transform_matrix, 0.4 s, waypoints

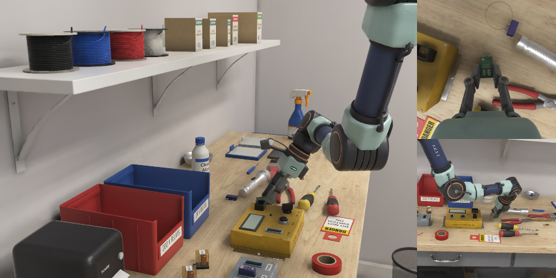R 294 -359 36, 48 19 -85, 40 -91 2, 25. Base. Camera 11 815 517, 36 -90 -26, -93 -37 0
matrix: 0.776 0.403 0.485 0.294 0.354 -0.915 0.194 -0.359 0.522 0.021 -0.853 0.036; gripper: 0.025
base: 0.000 0.000 0.000

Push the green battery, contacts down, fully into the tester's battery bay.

matrix: 0.802 0.591 0.085 0.301 0.593 -0.805 -0.002 -0.354 0.067 0.052 -0.996 0.051; gripper: 0.000
